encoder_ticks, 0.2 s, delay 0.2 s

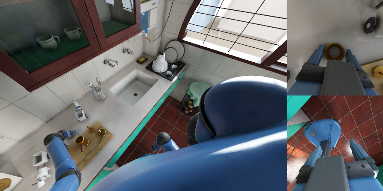R joints -3 -42 124 0 -82 3, 174 -211 852, 0 0 -100, 0 -100 0, 94. L joints 21 18 63 11 -57 -26, 606 382 834, 45 0 -90, -1 -100 0, 75. Torso joints 786. Base. Camera 95 -36 1703, 52 -29 -80, -48 -88 0
2014,1571,3460,2047,1110,2083,94,2291,2257,2766,2177,1397,1748,75,786,0,0,2048

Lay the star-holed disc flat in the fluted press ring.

2014,1571,3460,2047,1109,2083,94,2292,2252,2787,2176,1383,1754,80,786,0,0,2048
